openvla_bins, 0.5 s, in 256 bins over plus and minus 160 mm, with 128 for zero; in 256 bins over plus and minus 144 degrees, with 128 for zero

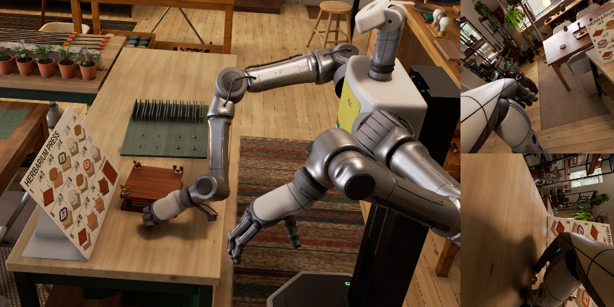R -244 204 1645, -54 27 80, -74 30 -60, 20, tips 14 21 134, 17 68 135, 7 47 77, -11 43 68. L 66 173 1008, -5 83 56, 96 -10 25, 104, tips 9 10 133, 25 -112 135, 6 -113 135, -11 -113 131. Base. Camera 1107, 6 -83 -55

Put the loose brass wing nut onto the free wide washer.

135 120 115 128 128 128 12 127 123 129 127 133 130 128 128 124 128 128 125 128 128 128 128 128 128 255 128 128 128 128 128 128 128 128 128 128 128 128 128 128 128
